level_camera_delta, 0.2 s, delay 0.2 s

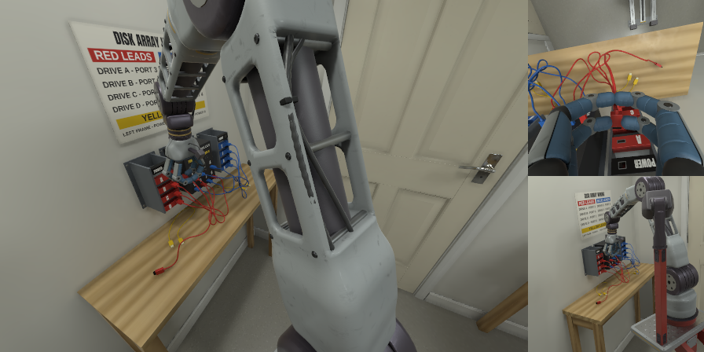R -247 322 517, -9 99 6, -56 0 -83, 0, tips 18 -7 131, 18 5 131, -18 14 131, -18 -13 130. Base. Camera 1414, 0 51 86, 100 0 0

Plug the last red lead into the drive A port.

R468513519500486499500t500518485i500473477m500473480r500526481
